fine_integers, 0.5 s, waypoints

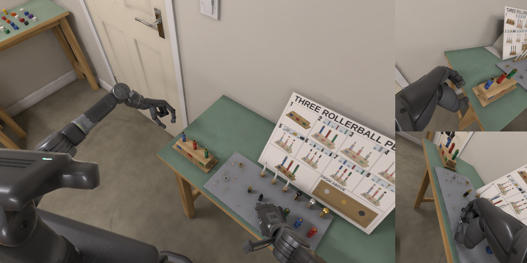R 332 -341 1, 10 5 -99, 92 38 11, 7, tips 17 31 107, 18 63 108, 6 43 74, -10 40 66, -22 39 59. L 614 88 59, -37 -56 -74, -84 54 1, 30, tips 15 -25 124, 23 -69 125, 6 -69 125, -10 -40 66, -21 -39 60. Base. Camera 17 -259 868, 57 21 -79, 29 -96 -5
33156,-34080,121,17052,25602,1471,706,1711,3089,10673,1780,6294,10838,642,4297,7363,-965,4035,6550,-2176,3949,5911,61411,8840,5901,11760,-21606,4423,2983,1502,-2451,12390,2331,-6934,12510,583,-6935,12482,-987,-4016,6639,-2104,-3934,5994,0,0,0

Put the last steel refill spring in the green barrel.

33158,-34037,115,17047,25607,1474,48,1811,3589,10673,1901,5397,10857,637,4309,7293,-969,4044,6471,-2146,3954,5856,61394,8829,5912,11760,-21603,4420,3022,1515,-2426,12394,2347,-6931,12497,581,-6954,12489,-990,-4016,6652,-2158,-3934,6009,-5,-7,-1
